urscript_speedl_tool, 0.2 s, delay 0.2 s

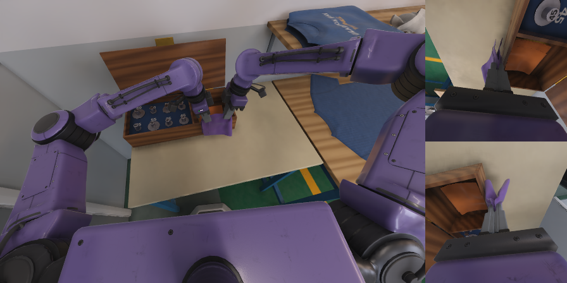R 57 454 385, -24 97 -6, 22 0 -98, 4. L -22 454 368, 24 97 5, -22 0 98, 3. Base. Head -6 60. Camera 607, 0 87 50, 100 0 0

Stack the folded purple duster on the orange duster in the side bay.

speedl(in_tool([0.003, -0.071, 0.014, 0.00, 0.00, 0.00]), a=5) # right
rq_move(239) # right
speedl(in_tool([0.007, 0.069, 0.015, 0.00, 0.00, 0.00]), a=5) # left
rq_move(255) # left
set_base([0.000, 0.000, 0.00])
set_head([0.00, 0.00])
